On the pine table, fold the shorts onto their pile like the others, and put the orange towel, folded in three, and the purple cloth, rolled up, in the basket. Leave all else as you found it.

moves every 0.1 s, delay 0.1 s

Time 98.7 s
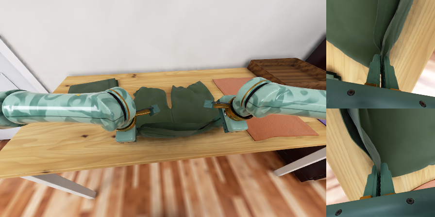C546 R553598321497593537492463592003e623544277 L472597314497593537508538408004e402546288 E494546

R500517492496499500500 L501518492496500499500
R500518492497500500500 L500518491497500499500
R500518491497500500500 L500518491497500500500
R501518491497500500500 L501517491497500500500
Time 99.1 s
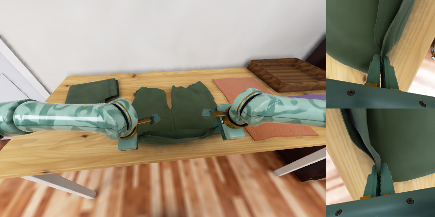C546 R553606318497594533492467594003e623547276 L472605310497594533508533406004e402552288 E494546

R501516492497500500500 L501515492497500500500
L500509495
R500502498
hold
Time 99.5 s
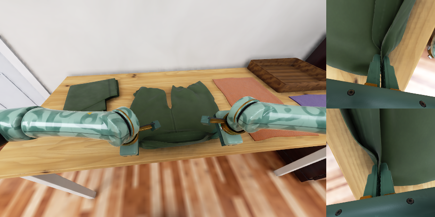C546 R553611315497595530492470595003e623550276 L472611308497595530508530405004e402555287 E494546

hold
hold
R500501493 L501500493
R501502486 L501502486
R501502483 L501503483
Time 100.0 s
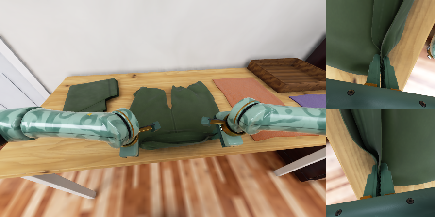C546 R553611313497595530492470595003e623550276 L472611306497595530509530405004e402555287 E494546

R501502484 L501502484499500500500
R501502490 L500501489
R500501496499500500500
L500500499
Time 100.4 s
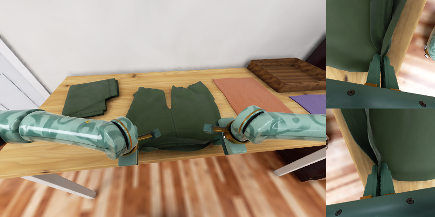C546 R553612308497595530492470595003e625550273 L472612301497595530508530405004e402555288 E494546

hold
hold
R500499499500500500527
hold
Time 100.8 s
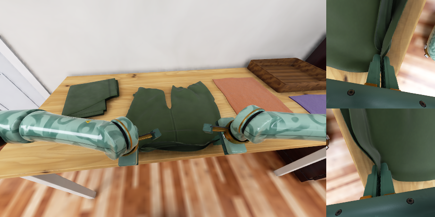C546 R553612308497596529492471595005e625550274 L472612301497596529508530405004e402555288 E494546

hold
hold
hold
R500496496497500499500
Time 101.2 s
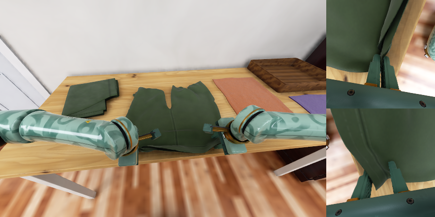C546 R553612308497596529492471595030e625550274 L472612301497596529508530405004e402556288 E494546

R501491492492500499500
R501488490490500499500
R501487491490500499510
R502478496492500499500
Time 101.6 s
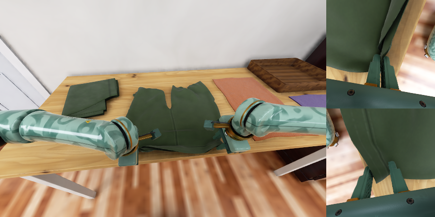C546 R554609305498598519491481598030e624548275 L472612301497596529508530405004e402555288 E494546

R504466502495500499511
R506459505496500499500
R506460507497500500503e500477499
R505471516498506501500
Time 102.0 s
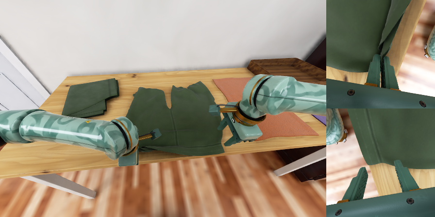C546 R555594306499599511491489599053e624541275 L472612301497596529508530405004e402555288 E494546

R503482525500514502504
R503489531501518502500
R503490532501519503504
R503490532502519503500
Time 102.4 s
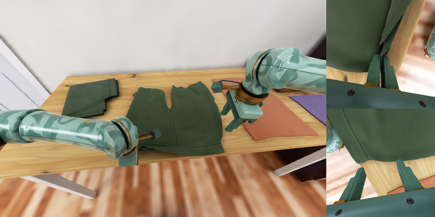C546 R557587317498599511511489599061e623536277 L472612301497596529508530405004e402555287 E494546

R502489532502518503504
R502489532502518503500
R503490531502519503503
R503490531502519503500
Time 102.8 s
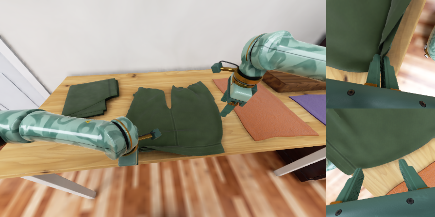C546 R558583331497599514538488592068e620534281 L472612301497595530508530405004e403555288 E494546

R503489532501518503504
R503489532501518503500
R503490532502519502504
R503490531502519502500
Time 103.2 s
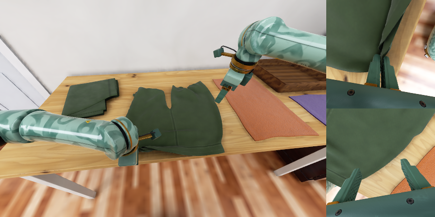C546 R560578344497599516562489578076e615532285 L472612301497595530508530405004e403555288 E494546

R503489531502518503503
R503489532502518503500
R503490530502518503500
R502493519501512502500
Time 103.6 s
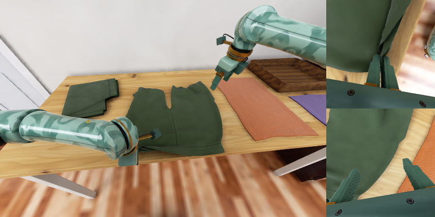C546 R561574358498598519581490558080e609530291 L472612301497595530508530405004e402555288 E494546

R501497507
hold
hold
hold
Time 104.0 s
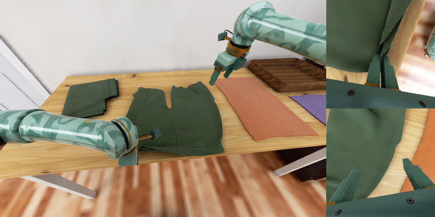C546 R562573361499598519585491552080e606529293 L472612301497596529508530405004e402555288 E494546

hold
R498506504502507502500 L500500499493500499500
R497513508504513504500 L499500499486500499500
R496517509505516505500 L499499500483500499500
R496517509505517505500 L500498500483500499500
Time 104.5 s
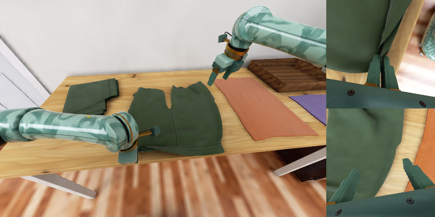C546 R561576363498597522590492543080e606530293 L472612301498598520509520402004e402555287 E494546

R496516509505517505500 L501498499483500498500e501503500
R496516509504516505500 L500499499483500498500
R496517509504516505500 L500500499483500498500
R497515509505515505500 L500498500484500499500
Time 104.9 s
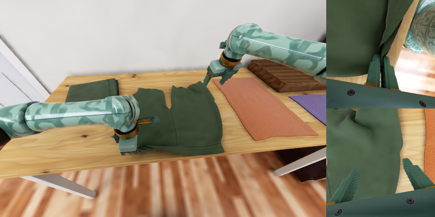C546 R560583367498596529598496520080e606534294 L472612301500600495509495401004e402555287 E494546

R498509505503509503500 L500498500490500499500
hold
hold
hold
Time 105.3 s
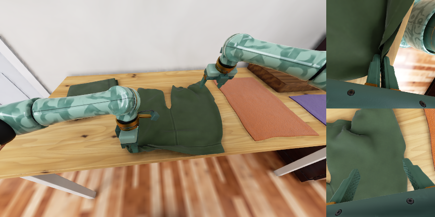C546 R559588370498594534600500506080e605536294 L472611301502598480509480402004e403555288 E494546

R501500500
hold
L501499498 B501501500
L502499496 B503502500
